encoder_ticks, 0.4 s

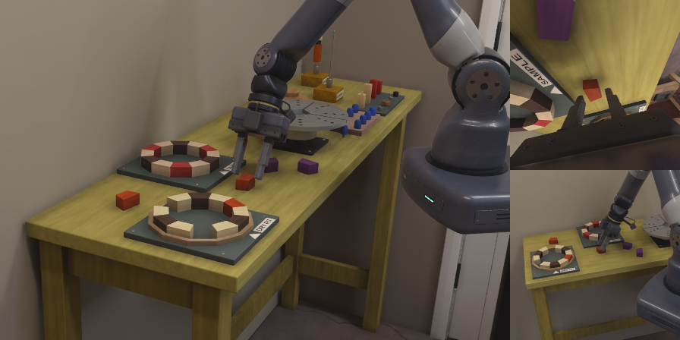R joints 21 43 101 47 38 -112, 500 -62 35, 29 37 -88, -79 61 0, 40. Torso joints 541. Base. Camera 807 1270 552, -22 -91 -35, -98 22 5
2287,2540,3192,2587,2475,769,40,541,0,0,2048

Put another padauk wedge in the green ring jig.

2286,2556,3191,2600,2464,755,40,541,0,0,2048
